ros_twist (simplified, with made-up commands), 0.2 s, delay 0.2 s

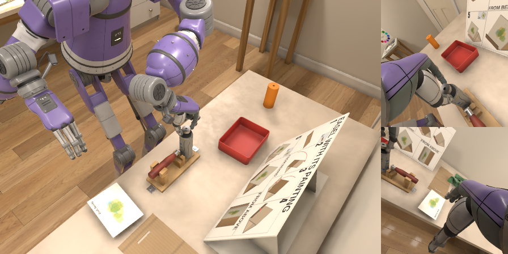R 317 -365 209, 0 0 -100, 100 0 0, 96, tips 15 -12 123, 21 106 124, 4 106 125, -13 107 122. L 474 -87 144, 0 0 -100, -17 -99 0, 15, tips 14 -27 124, 15 -68 125, 7 -45 62, -10 -43 56. Base. Camera 887 -520 803, -46 50 -74, 72 69 2

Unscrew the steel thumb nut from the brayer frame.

right_twist: {linear: {x: 0.000, y: 0.000, z: 0.000}, angular: {x: 0.00, y: 0.00, z: 0.00}}
right_gripper: {position: 0.096}
right_thumb: {thumb_x: 0.000, thumb_y: 0.000, thumb_z: 0.000}
right_index: {index_x: 0.000, index_y: 0.000, index_z: 0.000}
right_middle: {middle_x: 0.000, middle_y: 0.000, middle_z: 0.000}
right_ring: {ring_x: 0.000, ring_y: 0.000, ring_z: 0.000}
left_twist: {linear: {x: 0.000, y: 0.000, z: 0.000}, angular: {x: -0.04, y: 0.01, z: -1.97}}
left_gripper: {position: 0.023}
left_thumb: {thumb_x: 0.000, thumb_y: 0.000, thumb_z: 0.000}
left_index: {index_x: 0.000, index_y: 0.000, index_z: 0.000}
left_middle: {middle_x: 0.000, middle_y: 0.000, middle_z: 0.019}
left_ring: {ring_x: 0.000, ring_y: 0.008, ring_z: 0.016}
cmd_vel: {linear: {x: 0.000, y: 0.000}, angular: {z: 0.00}}
